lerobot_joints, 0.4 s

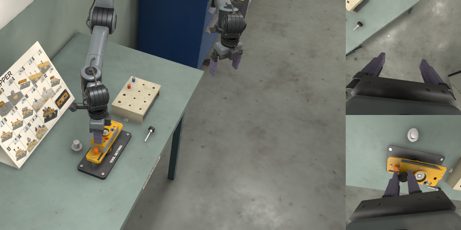R joints 21 14 27 60 -24 -85 -69, 500 -498 143, 0 0 -100, -88 47 0, 24. L joints 20 -8 -27 90 6 -111 22, 490 29 293, 0 0 -100, 0 100 0, 94. Torso joints 711. Base. Camera 1588 -898 1461, -58 38 -72, 47 88 8
{"right_j1.pos": 21.3, "right_j2.pos": 14.3, "right_j3.pos": 27.5, "right_j4.pos": 60.4, "right_j5.pos": -23.6, "right_j6.pos": -85.4, "right_j7.pos": -69.1, "right_grip.pos": 26, "left_j1.pos": 20.0, "left_j2.pos": -7.8, "left_j3.pos": -26.8, "left_j4.pos": 90.0, "left_j5.pos": 6.2, "left_j6.pos": -111.4, "left_j7.pos": 22.0, "left_grip.pos": 100, "t1.pos": 710.8, "forward.pos": 0.0, "left.pos": 0.0, "turn_left.pos": 0.0}

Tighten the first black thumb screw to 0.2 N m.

{"right_j1.pos": 21.4, "right_j2.pos": 11.5, "right_j3.pos": 26.5, "right_j4.pos": 62.0, "right_j5.pos": -1.2, "right_j6.pos": -86.3, "right_j7.pos": -42.1, "right_grip.pos": 0, "left_j1.pos": 20.0, "left_j2.pos": -7.8, "left_j3.pos": -26.8, "left_j4.pos": 90.0, "left_j5.pos": 6.2, "left_j6.pos": -111.4, "left_j7.pos": 22.0, "left_grip.pos": 100, "t1.pos": 710.7, "forward.pos": 0.1, "left.pos": -0.2, "turn_left.pos": 0.0}
